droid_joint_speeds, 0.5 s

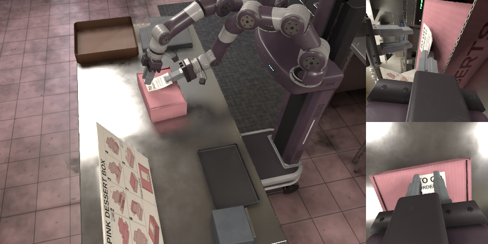R joints -17 69 -3 44 -6 51 14, 686 -19 124, 33 2 -94, 9 -100 1, 27. L joints -36 41 43 75 49 -57 -107, 591 -25 96, 95 9 -31, -31 -3 -95, 0. Torso joints 763. Base. Camera 790 1062 1086, -16 -63 -76, -97 23 1

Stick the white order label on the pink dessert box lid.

[-0.01, 0.10, 0.03, -0.05, -0.01, -0.08, 0.02, 0.71, 0.00, 0.01, 0.00, 0.00, -0.01, -0.01, 0.01, 1.00, 0.000, 0.000, 0.000, 0.000]
